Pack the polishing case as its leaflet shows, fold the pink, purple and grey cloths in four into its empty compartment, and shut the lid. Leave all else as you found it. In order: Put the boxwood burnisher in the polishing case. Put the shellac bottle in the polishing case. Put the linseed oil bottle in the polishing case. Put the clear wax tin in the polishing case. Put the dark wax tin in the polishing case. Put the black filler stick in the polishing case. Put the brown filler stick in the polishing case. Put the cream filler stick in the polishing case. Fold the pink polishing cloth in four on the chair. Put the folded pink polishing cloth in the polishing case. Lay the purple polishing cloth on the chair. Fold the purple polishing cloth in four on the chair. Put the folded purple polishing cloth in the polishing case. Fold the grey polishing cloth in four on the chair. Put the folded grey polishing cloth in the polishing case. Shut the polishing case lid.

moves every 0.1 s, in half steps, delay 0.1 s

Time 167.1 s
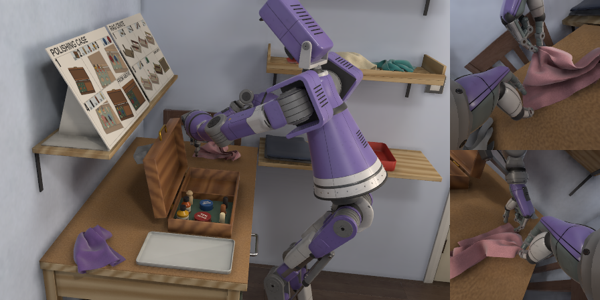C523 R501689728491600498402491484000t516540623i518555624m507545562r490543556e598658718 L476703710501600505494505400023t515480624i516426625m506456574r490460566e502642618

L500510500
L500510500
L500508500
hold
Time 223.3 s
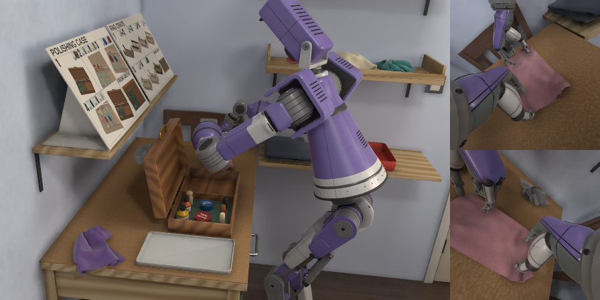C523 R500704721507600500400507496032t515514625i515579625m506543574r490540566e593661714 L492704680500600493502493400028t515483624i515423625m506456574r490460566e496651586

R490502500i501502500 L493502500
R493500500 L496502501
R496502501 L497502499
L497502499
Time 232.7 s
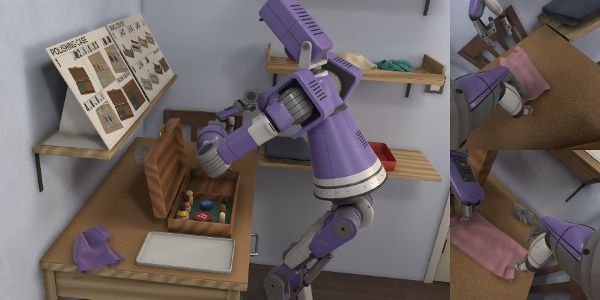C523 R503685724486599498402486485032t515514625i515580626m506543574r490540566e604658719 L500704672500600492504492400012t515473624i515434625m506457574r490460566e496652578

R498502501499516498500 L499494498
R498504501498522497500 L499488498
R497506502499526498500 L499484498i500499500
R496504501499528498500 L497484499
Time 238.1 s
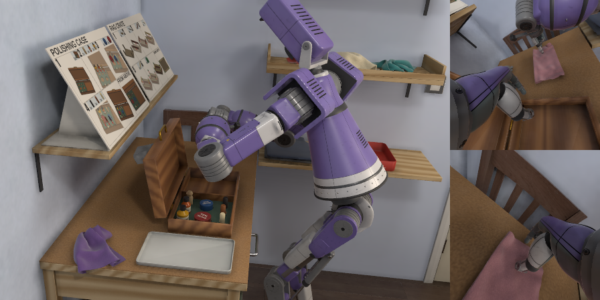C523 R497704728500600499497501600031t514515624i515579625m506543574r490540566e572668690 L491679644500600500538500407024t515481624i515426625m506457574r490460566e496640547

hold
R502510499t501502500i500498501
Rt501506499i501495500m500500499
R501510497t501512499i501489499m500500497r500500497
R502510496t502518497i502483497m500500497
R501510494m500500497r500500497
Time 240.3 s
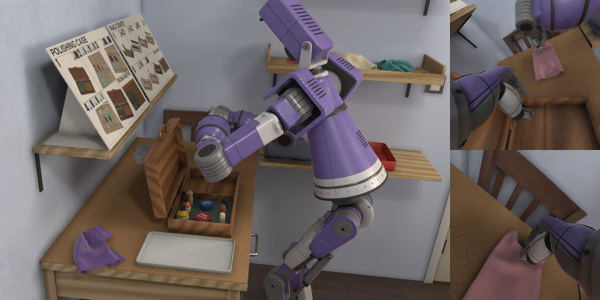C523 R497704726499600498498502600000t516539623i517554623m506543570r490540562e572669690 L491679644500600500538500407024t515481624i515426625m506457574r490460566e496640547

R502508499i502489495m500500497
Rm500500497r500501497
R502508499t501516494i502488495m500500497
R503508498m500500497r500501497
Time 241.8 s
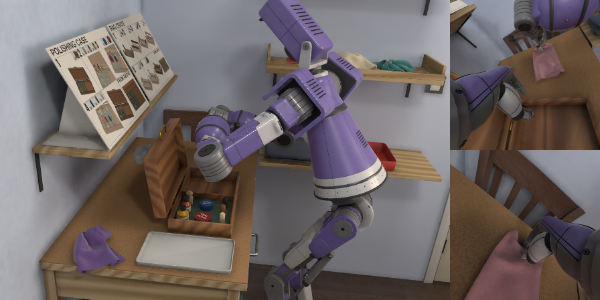C523 R497703725499600498504502600000t516540623i517555623m507545563r490543556e570668688 L491679644500600500538500407024t515481624i515426625m506457574r490460566e496640547

R498478497500518500500
R498480497502518499500
R501480497502516499500t502516494
R501486497499512498500
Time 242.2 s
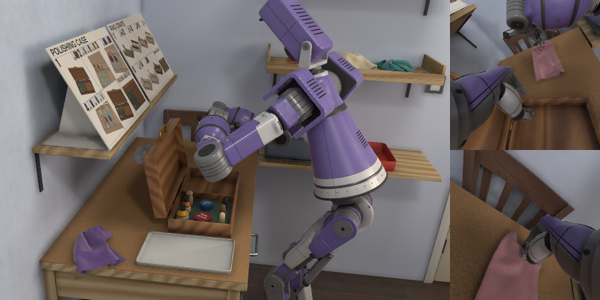C523 R497698724499600498518502598000t515540623i517555623m507545563r490543556e566666687 L491679644500600500538500407024t515481624i515426625m506457574r490460566e496640547

R499492498500508500500
R500496500500504500500i502486495
hold
hold
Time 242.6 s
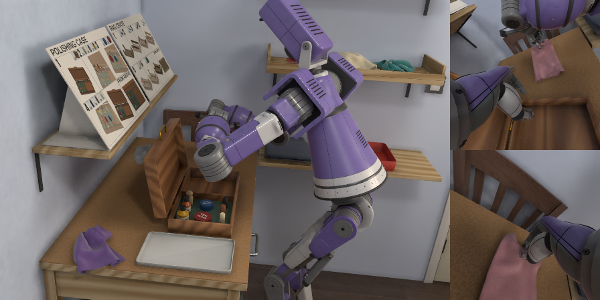C523 R497697724499600498523502597000t515540623i516554624m507545563r490543556e564665687 L491679644500600500538500407024t515481624i515426625m506457574r490460566e496640547

Rt502517493i503486494
R500500500
R499496498502498499500
R499490496504492499500i501486494
R500480490507486500500
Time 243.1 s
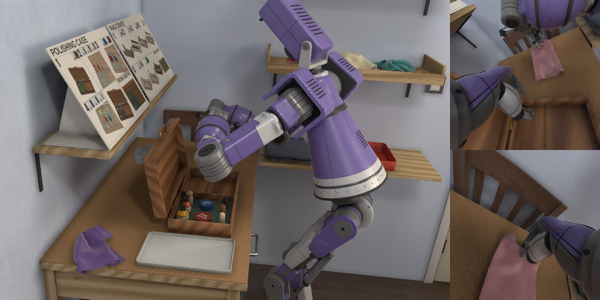C523 R497696724500600499521501598000t516540623i518554624m507545563r490543556e565666687 L491679644500600500538500407024t515481624i515426625m506457574r490460566e496640547

R501474487510482500500
R501470487510480500500
R500468486510478500500
R500466483512476499500
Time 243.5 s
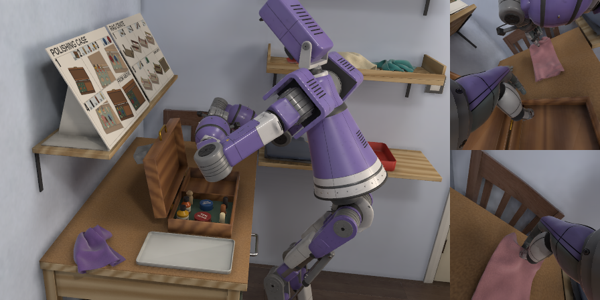C523 R497690721499600506508494600000t515540623i516554624m507545563r490543556e568667688 L491679644500600500538500407024t515481624i515426625m506457574r490460566e496640547

R502466484512476499500
R500468486512478499500
R501470487509480499500
R500478490507486500500
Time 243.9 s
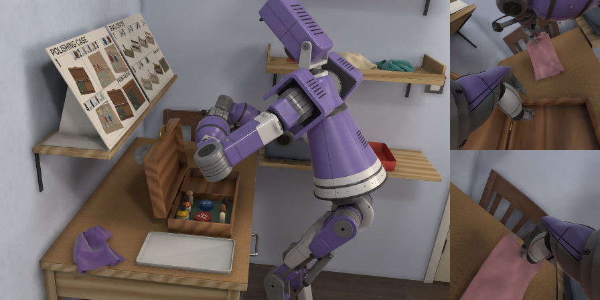C523 R497683718498599515490485598000t515540623i516554624m507545563r490543556e571668690 L491679644500600500538500407024t515481624i515426625m506457574r490460566e496640547

R500486493504490499500
Re502498511
hold
L500500500
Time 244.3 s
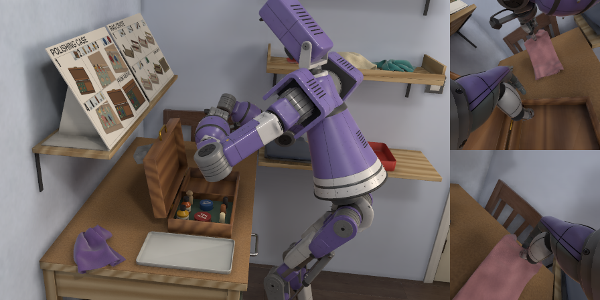C523 R497680717498598517484483597000t515540623i516554624m507545563r490543556e571668691 L491679644500600500538500407024t515481624i515426625m506457574r490460566e496640547

hold
hold
hold
hold
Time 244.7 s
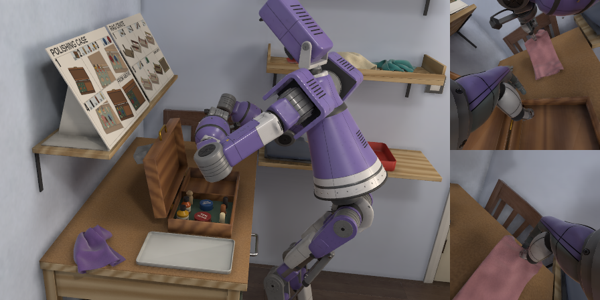C523 R497680717498599517484483597000t515540623i516554624m507545563r490543556e571668691 L491679644500600500538500407024t515481624i515426625m506457574r490460566e496640547

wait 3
R500498500501500502500
R499492496503496501500 L499500498
R500486490506494501500 L498498494503500501500
R502474482508488504500 L498496489
R502464474511482505500 L495496486504500502500
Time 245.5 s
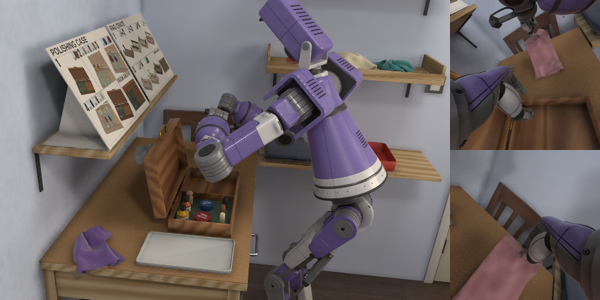C523 R497678716496598520481480596000t515540623i516554624m507545563r490543556e572668692 L491679643500600501538501408024t515481624i515426625m506457574r490460566e497639545

R503458472515480504500 L494494485
R503456472515480504500 L495494482504500502500e505480475
R501454470513480505500 L496496483
R501454470513480505500 L496496483504500502500
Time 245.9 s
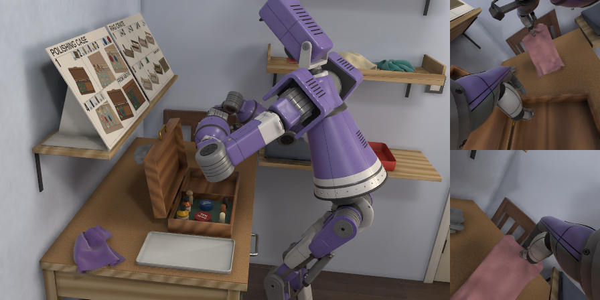C523 R497668710489595529468469590000t515540623i516554624m507545563r490543556e573668694 L489677640498600504538504408024t515481624i515426625m506457574r490460566e498636540

R501454470515480504500 L493494483504500502500
R500456471515480504500 L493494483504500502500
R498460475512478507500 L494496485503500501500
R497464478508476509500e511506498 L496496483504500499500
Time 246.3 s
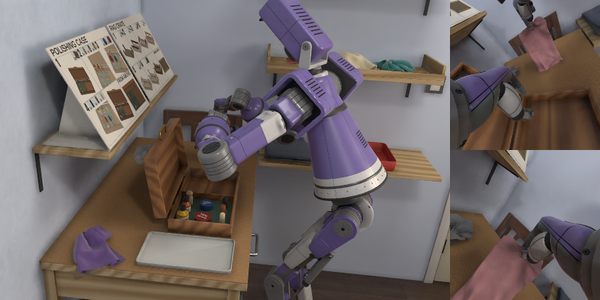C523 R497658703480591537456458579000t515540623i516554624m507545563r490543556e573667696 L488676636497600506538507408024t515481624i515426625m506457574r490460566e500633535

R498466482508474509500e515508497 L496494483506500501500
R498468482508474509500e514502510 L495494482504500502500
R496468483508474509500 L494494485504500502500
R495468482507474507500 L494496485504500502500
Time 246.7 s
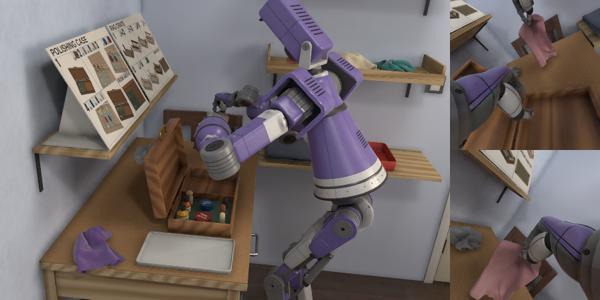C523 R496651699467587537445450567000t515540623i516554624m507545563r490543556e576667697 L487675633496599510538510408024t515481624i515426625m506457574r490460566e502629530

R496468483506476508500 L495496482504500502500
R496466483507476510500 L495494482504500502500
R495466482508474509500 L494494485504500502500
R494468485508474509500 L494496485503500501500
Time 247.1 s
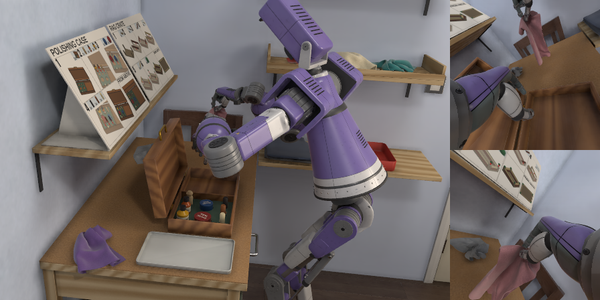C523 R494643695455582535437443552000t515540623i516554624m507545563r490543556e578666701 L485674629494599513537514408024t515481624i515426625m506457574r490460566e504625526

R494470485506476508500 L494496485503500501500
R495472486506478508500 L495496486504500502500
R496480491505482507500e510488522 L498496489
R498488494502488503500 L498498494503500501500
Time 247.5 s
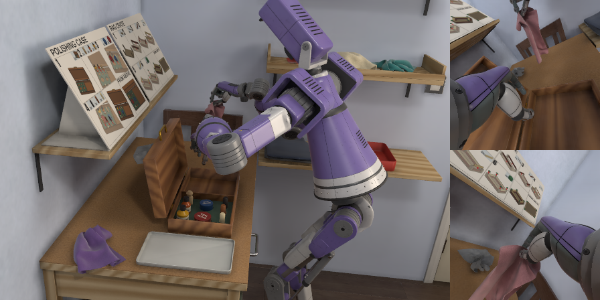C523 R492636692445577530432437538000t515540623i516554624m507545563r490543556e580664705 L484673626493599515537517409024t515481624i515426625m506457574r490460566e506621522

R501494497 L499500496
R500498500
R500498500501500502500
hold
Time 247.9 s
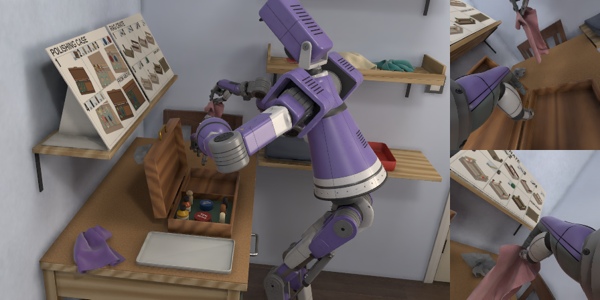C523 R492635691443577529432436535000t515540623i516554624m507545563r490543556e581664706 L484673625493598516537518409024t515481624i515426625m506457574r490460566e507620522

hold
hold
hold
hold
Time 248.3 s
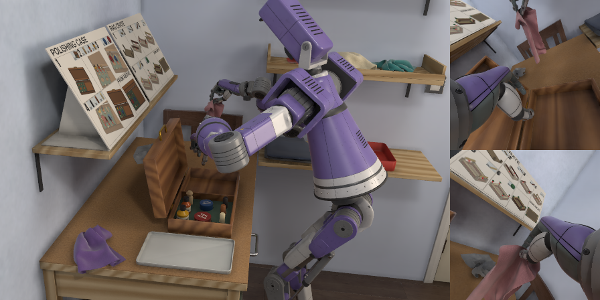C523 R492635691442576529432435534000t515540623i516554624m507545563r490543556e581664706 L484673625493598516537518409024t515481624i515426625m506457574r490460566e507620522

hold
hold
hold
hold
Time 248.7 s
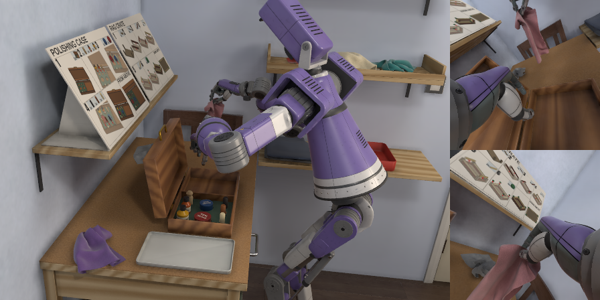C523 R492635691442576529432435534000t515540623i516554624m507545563r490543556e581664706 L484673625493598516537518409024t515481624i515426625m506457574r490460566e507620522

hold
hold
hold
hold
